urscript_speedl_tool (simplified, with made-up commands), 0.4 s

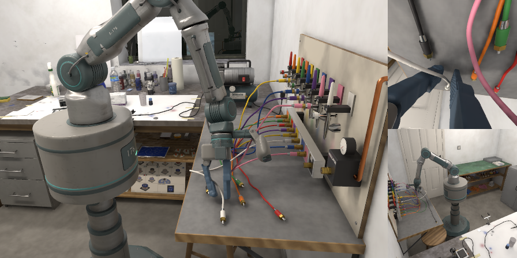R 68 491 683, -1 85 -53, 98 -10 -18, 20. Base. Camera 1363, -2 38 92, 100 4 0

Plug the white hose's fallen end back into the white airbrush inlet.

speedl(in_tool([-0.001, 0.006, -0.001, 0.00, 0.00, 0.00]), a=5)
rq_move(199)
set_base([0.000, 0.000, 0.000])
